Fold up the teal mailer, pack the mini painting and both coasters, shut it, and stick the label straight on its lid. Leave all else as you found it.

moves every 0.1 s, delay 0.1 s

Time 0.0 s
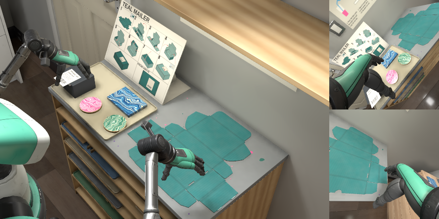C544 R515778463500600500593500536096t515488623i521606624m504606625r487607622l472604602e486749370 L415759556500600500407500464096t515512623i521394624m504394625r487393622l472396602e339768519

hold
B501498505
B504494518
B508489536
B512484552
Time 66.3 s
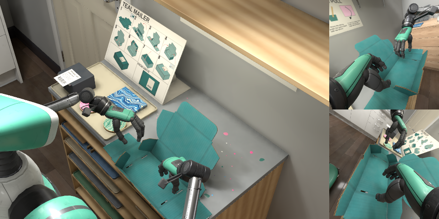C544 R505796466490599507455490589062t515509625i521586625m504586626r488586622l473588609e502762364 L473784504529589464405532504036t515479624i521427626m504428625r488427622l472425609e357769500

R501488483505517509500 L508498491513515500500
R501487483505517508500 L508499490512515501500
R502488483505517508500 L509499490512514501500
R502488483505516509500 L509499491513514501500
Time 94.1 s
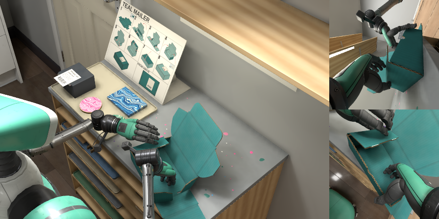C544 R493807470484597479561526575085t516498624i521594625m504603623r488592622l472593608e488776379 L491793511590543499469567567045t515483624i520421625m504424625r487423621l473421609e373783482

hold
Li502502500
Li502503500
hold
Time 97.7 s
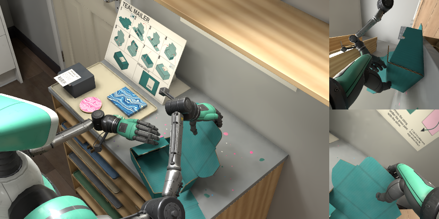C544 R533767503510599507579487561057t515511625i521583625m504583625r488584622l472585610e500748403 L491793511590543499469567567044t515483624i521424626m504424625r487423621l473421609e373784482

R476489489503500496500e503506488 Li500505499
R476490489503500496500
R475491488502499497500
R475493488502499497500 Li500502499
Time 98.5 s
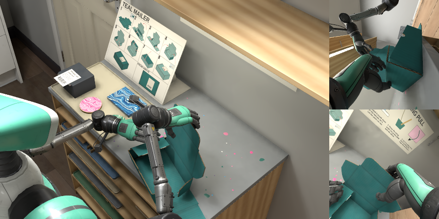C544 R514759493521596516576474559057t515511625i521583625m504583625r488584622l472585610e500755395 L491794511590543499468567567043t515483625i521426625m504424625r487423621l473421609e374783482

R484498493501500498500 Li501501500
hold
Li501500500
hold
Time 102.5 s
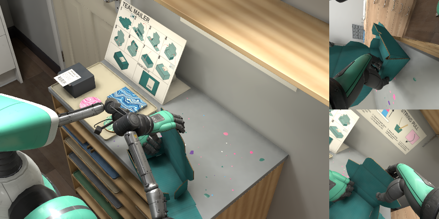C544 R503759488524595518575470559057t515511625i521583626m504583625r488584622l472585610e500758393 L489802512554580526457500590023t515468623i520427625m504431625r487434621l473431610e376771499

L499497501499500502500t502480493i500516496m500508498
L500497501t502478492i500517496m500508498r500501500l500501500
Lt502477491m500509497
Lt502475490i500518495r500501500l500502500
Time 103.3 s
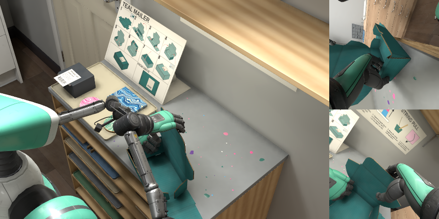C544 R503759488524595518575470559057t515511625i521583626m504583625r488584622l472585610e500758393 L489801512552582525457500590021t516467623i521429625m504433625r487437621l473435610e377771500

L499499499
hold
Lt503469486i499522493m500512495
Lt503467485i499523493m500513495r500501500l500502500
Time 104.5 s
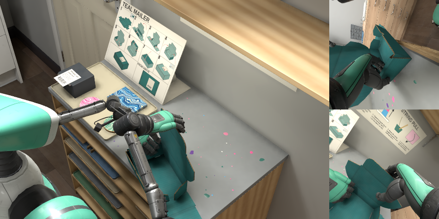C544 R503759488524595518575470559057t515511625i521583626m504583625r488584622l472585610e500758393 L488801510549584522458500591027t517471624i520427626m504431625r487435621l473432610e377770500

L500504499495500513500i500498500
L499504499495500513500
L499504499495500513500
L499505499495500513500i501501499m500501500
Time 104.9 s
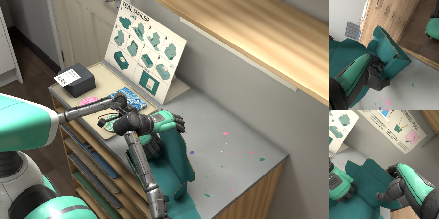C544 R503759488524595518575470559057t515511625i521583626m504583625r488584622l472585610e500758393 L487803509534593516458499591031t516472623i520424626m504429625r487432621l473430610e384768502

L499505500495500512500
L499506500496500511500t499504501i501503500m500501500r500497500l500497500
L499506500497500510500t499501500i500501500r500499500l500500499
L499505500498500508500t501489498i500507500m500504499
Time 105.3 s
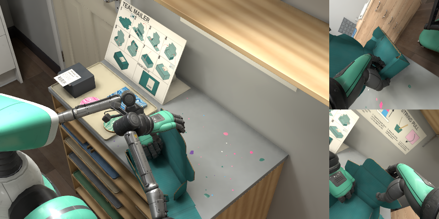C544 R503759488524595518575470559057t515511625i521583626m504583625r488584622l472585610e500758393 L486805509518598510459499591032t515474624i521426625m504428625r487431621l473429610e391764502

L499503501t503472490i499514496m500509497r500501500
L499501503t505459481i499522493m501513495
L499500503500500500500i499521493m501513495
L499499503t504466483i499523493m501516495r500503500l500502501
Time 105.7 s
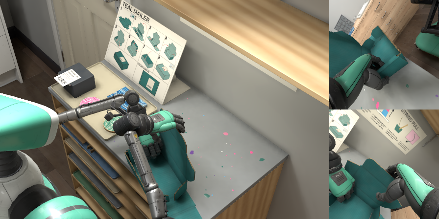C544 R503759488524595518575470559057t515511625i521583626m504583625r488584622l472585610e500758393 L486807510513599508459498591021t516465622i521429625m504430625r487431621l473430609e394763502

L499499503i500524493r501507498
L498499503t504468484l500502500
L498499503t504467483m500516494
L499499503
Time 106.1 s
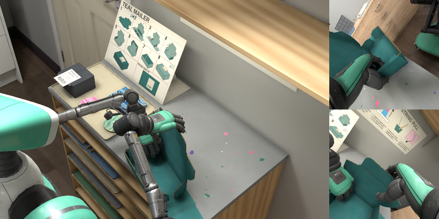C544 R503759488524595518575470559057t515511625i521583626m504583625r488584622l472585610e500758393 L485806511513599508459498591020t516466622i522430625m504431625r488434621l473432609e394763503

L499499502
L500499501
hold
L500499500
hold
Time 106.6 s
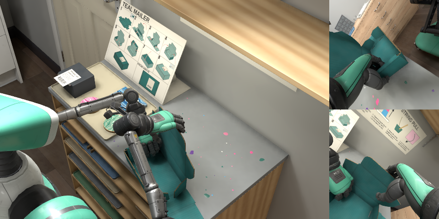C544 R503759488524595518575470559057t515511625i521583626m504583625r488584622l472585610e500758393 L485806511513599508459498591019t516466622i522431625m504432625r488434621l473432609e394763503

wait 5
R505495503
R511491505
R512484506
R510480505
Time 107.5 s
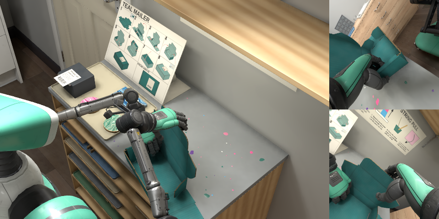C544 R506757490524595518575470559057t515511625i521583626m504583625r488584622l472585610e500757394 L485806511513599508459498591019t516466622i522431625m504432625r488434621l473432609e394763503

R505477503500497500500
R499479500499493501500t500502500i500497500m500497500r500497500l500499500
R491483496497488503500t500508500i500492500m500492500r500492500l500493500
R485489493496484504500t500511500i500488500m500488500r500488500l500490500
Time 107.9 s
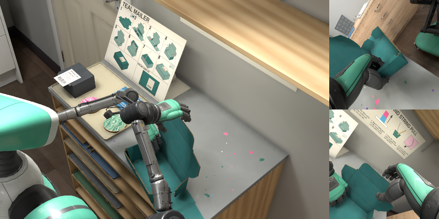C544 R507748491522596518572471564055t515512625i521581626m504582625r488582622l472584610e501753396 L485806511513599508459498591019t516466622i522431625m504432625r488434621l473432609e394763503

R482494491496482504500t500503500i500496500m500496500r500494500l500494499
R482500492496482505500t500512498i500494499m500497499r500494499l500494499
R485520493494484505500t500501500i500497500m500498500l500499500 Lt503467484i498523492m501515494
R488540493493485505500t500504500m500495500l500497500e499514481
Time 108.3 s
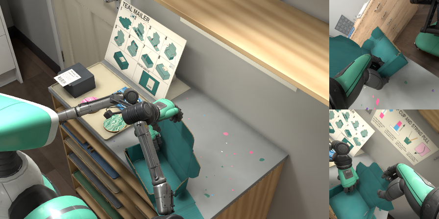C544 R499747487512598516555480581036t515523624i521572625m504574625r488572622l472575609e503753394 L485806511513599508459498591019t516466622i522431625m504432625r488434621l473432609e394763503

R490553493492486504500t501510498i500494499m500496500
R491555494493487504500t502528491i499485496m500492498
R492556497494489504500t500499500i500501500m500499500
R494556500496492503500
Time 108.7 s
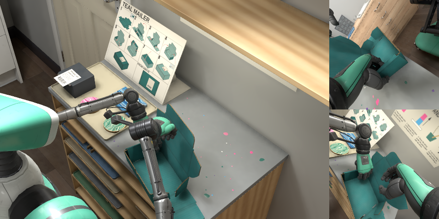C544 R495768485504600507539492592010t516539620i520561623m504567624r488571621l472573609e501759386 L485806511513599508459498591019t516466622i521431625m504432625r488434621l473432609e394763503

R496556503497494503500m500503501
R498556504497495502500
R499552504498496502500
R498547503499498501500
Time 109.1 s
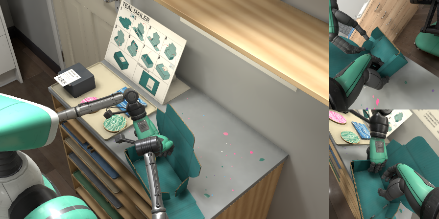C544 R493791485500600502531498595030t515524624i521570625m504569625r488571621l472573609e498766380 L485806511513599508459498591019t516466622i521431625m504432625r488435621l473432609e394763503

R499539501500499501500
R499532500
R500524500 Lt502467484r500503500
R500518500
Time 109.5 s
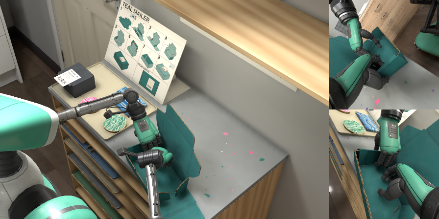C544 R493807486498600502529499596031t515524624i521570625m504569625r488571621l472573609e494770378 L485806511513599508459498591019t516466622i521431625m504432625r488435621l473432609e394763503

R500515500e499501498
R500513500 Lr500504499
R500512499 L500498500
L500497501
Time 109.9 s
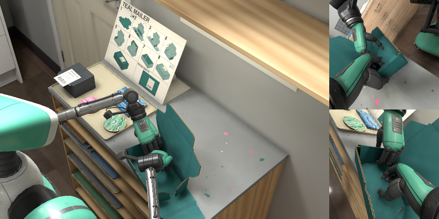C544 R493810486498600502529498596032t515523624i521570625m504569625r488571621l472573609e493771378 L484806511513599508459497591019t516466623i521431625m504432625r488435621l473432609e394762503

Rt500501501 L500496502
L500495502
Rt500503500i500498500 L500494503
Rt501509499i500495499m500498500 L500494503
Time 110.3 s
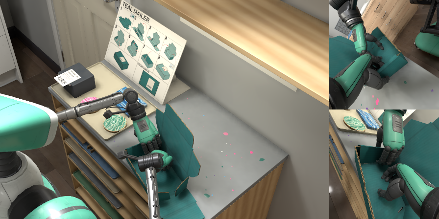C544 R493810486498600502529499596032t515523624i521570625m504569625r488571621l472573609e493771378 L484806511512599508459498591019t516466623i520431625m504432625r488435621l473432609e394762503

Rt501513498i500493499m500497500 L500494504
Rt501512498i500494499 L500494504
Ri500498500m500498500 L500493504
Rt500507499i500502500m500499500 L500493503t501464482i500525491m501518493r500505499l500503500
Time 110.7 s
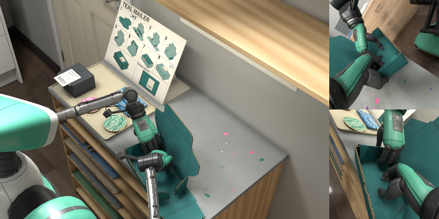C544 R492810486498600502529498596026t516525624i521564624m504568624r488571621l472573609e493771378 L484805512512599508459498591019t516466623i520431625m504432625r488435621l473432609e394762503

Rt500505499i500503500m500500501
Rt500503500i500504501
Rt500502500m500501501
Rt499501500
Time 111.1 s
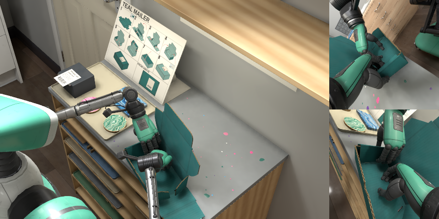C544 R492810487498600503529498596027t516525624i521565625m504568624r488571621l472573609e493771378 L484805512512599508459498591018t516466623i522432625m504433626r487435622l473435609e394762503

Ri500503501
Lr501506498l500501500
Rt499500501 Lt500472488i498519494m501514495r500504499
Ri500504501 L501497500500498501500t500490497i499506499m500505499r500501500l500500501
L501498498499497502500t500501500i500499500m500499500r500499500l500499500
L501500496499496502500i501498500m500499500r500498500l500498500
Rt499499500 L502502495499496502500t500500499i501497500m500498500r500497500l500497499
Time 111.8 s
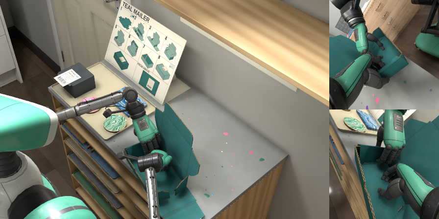C544 R492810486498600502529498596027t516526624i521568625m504569625r488571621l472573609e493771378 L484805512511599508456498590021t515469624i521432625m504433626r487435622l473435609e394762503

Rt499498501i500501500m500501501 L501506496499497502500t501499499i501497500m500497500r500497500l500496500
Rt499497501 L501507496498498503500t501499499i500497500m500496500r500496500l500496500
Rm500501500 L501509497497499504500m500496499
Rt499496501 L501510498496500504500t502496499
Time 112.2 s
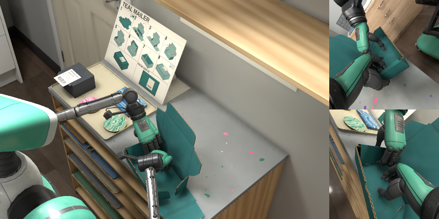C544 R492810486498600502529499596028t516526624i521570626m504569625r488571621l472573609e493771378 L484806510508599507452498588031t514474624i522428625m504429626r487432622l473431609e394763503

R501510498 L501512499t503494498
R501507498 L501512500t501499500i499502500m500502500l500497500
R502500497t498495501 L501510500t500496500i499501500m500501500r500501500l500499500
R503490495500500499500 Lt500488497i499505499m500503499r500502499
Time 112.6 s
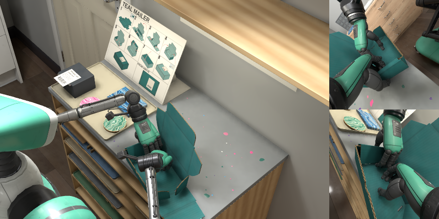C544 R492810486498600502529499596029t516526624i521570626m504570625r488571621l472573609e493771378 L484808510505600503452500588033t516475624i522427625m504427625r487429622l473430609e396763502

R505475493502499499500t498494501 L500507500t502477493i499510498m500505498r501503499
R506463491505498499500t500498500i500502500m500502500r500502500l500502500 Lt502474492i499512498r501503499
R508457487509496499500t501494500i500508500m500508500r500508500l500508500 Lt502477493i499511498
R510455481512496499500t501489499i500513500m500513500r500513500l500513500 Lt501480494i500507499m500503499l500501500
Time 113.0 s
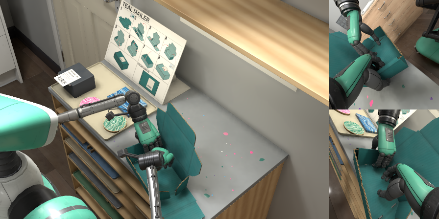C544 R494802484499600505528496596035t514520625i521570626m504570625r488571621l472573609e496769375 L484809510506600503452500588027t515472623i521430624m504430624r488430621l473429609e396763502

R513465476513499502500t501485500i500517500m500517500r500516501l500516500 Lt501485496i500505499
R516480473513504506500t500483500i500518500m500518500r500518500l500515498 Lt501489497i500503500m500502500
R518492471512507510500t500482500i500518500m500518500r500515500l500514496 Lt501491498i500502500m500501500r500501500
R519496469512509512500t500482498i500516499m500518500r500515500l500513494 Lt500493498i500501500m500500501
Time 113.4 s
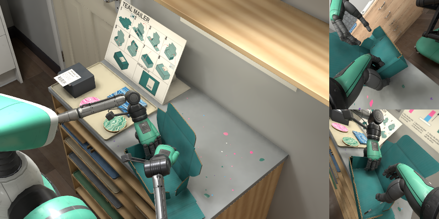C544 R499787475497597522528480594067t515506625i521589626m504588625r488589622l472591608e499766360 L484809510506600503452500588026t515472624i521431624m504430624r488431621l473430609e396763502

R520498469512510512500i500511498r500509500 Lt500495499i500499501
R519499469512510512500r500508500l500506497e492486453 Lt500497500i500498501m500499500
R519500470512509512500r500505500 Lt500497500
R518501471511509513500 Lt500498500i500496501m500498500r499500500
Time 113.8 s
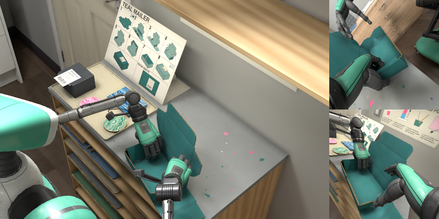C544 R506786463486591540544470585096t515489623i521605624m504606625r488603622l472604603e496763340 L484809510506600503452500588028t515473624i521431624m504430625r488431621l473430609e396763502

R517506476509508515500
R515512482506507517500 Lt500499500
R514517486504505518500
R514518487503504518500
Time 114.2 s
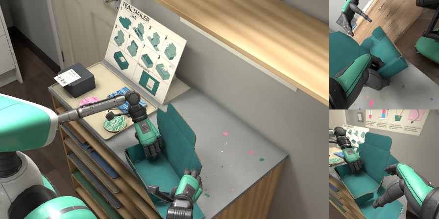C544 R512787454473580553559470575096t515488623i521606624m504606625r488607622l472604602e493756327 L484809510506600503452500588029t515474624i521431624m504428625r487430621l473430609e396763502

R514518488503504519500 Lt500498499
R513518488503505519500
R513519488503505519500
R512518488503504518500 Lt500494499i500497501r501500500
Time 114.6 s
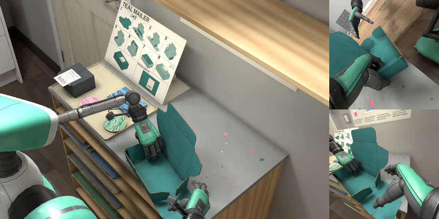C544 R517794449457569559570484570096t515488623i521606624m504606625r488607622l472604602e494752325 L484809510506600503452500588029t515474624i521431624m504428625r487430621l473430609e396763502

R508511492502503512500 Lt501490498i500499501m500501500r501501500
Lt501487497i500501500m500502499
Lt501489497
Lt500490498m500502500l500501500
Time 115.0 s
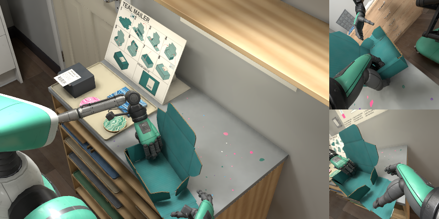C544 R520798445449559563575495566096t515488623i521606624m504606625r488607622l472604602e491755325 L484809510506600503452500588028t515473624i521431624m504429625r488431621l473430609e396763502

Lt500492498i500501500m500501500
Lt500493499i500500501
Lt500494499
Lt500495499i500499501m500499500
Lt500496499i500498501
Ri500501500
Rt500495499i500506498m500503499r500501499
Rt498487494i500514492m500510494r500506496l500503498
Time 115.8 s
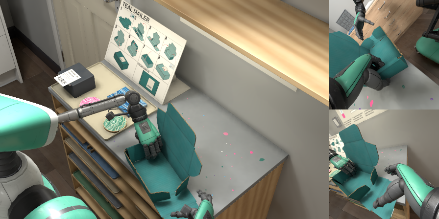C544 R520798446449559563575495566096t515488623i521607624m504606625r488607622l472604602e491755325 L484809510506600503452500588028t515474624i521431624m504429625r488431621l473431609e396763502

Rt500481489i500517489m500514491r500510493l499510493
Rt501481486i500517487m500520485r500519487l499514489
Rt501488489i500512489r500514490l498514487
Rt502494493i500507492m500510492r500509493l499509491
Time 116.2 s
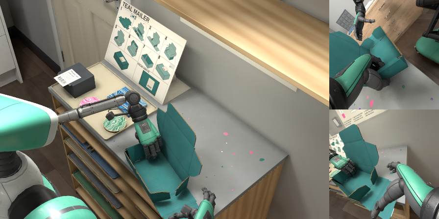C544 R520798446449559563575495566096t515467611i521625613m504624614r488621612l471615594e491755325 L484809510506600503452500588028t515474624i521431624m504429625r488431621l473431609e396763502

Rt499498497r500507494
Rt500499499l499504495
R499505502500499500500l499504495 L499507499501500500500t500497500i500497501r499500500
R496518507500498500500 L499507499502500499500
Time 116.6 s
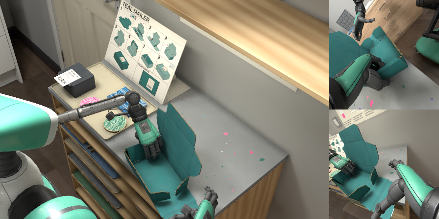C544 R520798446449559563575495566096t515464607i521629607m504630608r488630605l471621588e491755325 L484809510506600503452500588028t515474624i521431624m504429625r488431621l473431609e396763502

R491526514500497500500 L499508499503500497500t500498500
R487521523l499503496 L499508500503500497500
R485511529l499503496 L498509500503500496500i500496501m500499500r501500500
R485504530 L498509500503500496500t500498499
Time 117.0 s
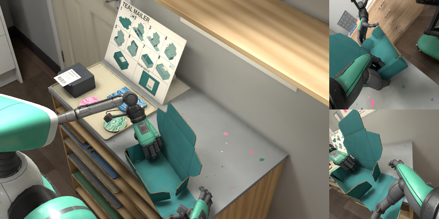C544 R515806452447559561573495568096t515464607i521629607m504630608r488631604l470622587e490762330 L484808510510599505452500588029t515474625i521432624m504429625r487431621l473431609e394764502

R485503526e505505516 L499509500503499497500
R486502521e504504513 L499509500
R488501515 Lt500495499m500501500
R488502507501500499500 Lt501490498i500498501m500502500
